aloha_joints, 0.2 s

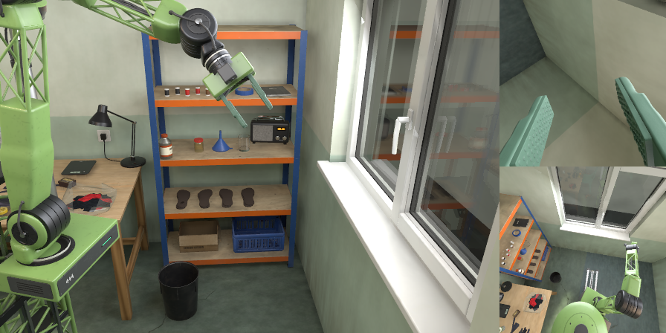R joints -5 3 108 -40 33 -73, 748 -24 702, 66 -29 -69, 75 36 56, 61. Torso joints 774. Base. Camera 941 -907 974, -21 89 -40, 97 23 1
[-0.087, 0.055, 1.885, -0.695, 0.574, -1.274, 0.58, 0.774, 0.000, 0.000, 0.000]

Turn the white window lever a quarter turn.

[-0.103, 0.118, 1.867, -0.676, 0.428, -1.123, 0.57, 0.774, 0.000, 0.000, 0.000]
